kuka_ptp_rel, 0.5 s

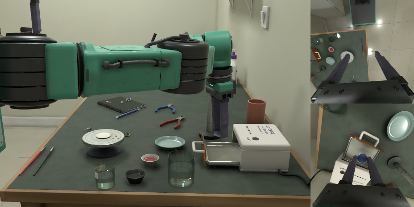R joints 81 65 -81 64 82 -88 68, 490 -526 86, 3 -8 -100, 94 35 0, 32. L joints 128 11 -86 87 127 -102 82, 388 -46 330, 0 0 -100, 0 100 0, 80. Torso joints 659. Camera -402 -406 427, 96 6 -29, 6 -100 -1

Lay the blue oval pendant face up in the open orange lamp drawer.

R: PTP_REL {A1 -6.03, A2 -1.46, A3 -0.48, A4 -2.17, A5 0.25, A6 6.65, A7 -0.20}
R: GRIP(22.5)
L: PTP_REL {A1 0.02, A2 0.06, A3 0.01, A4 0.09, A5 0.02, A6 0.01, A7 0.03}
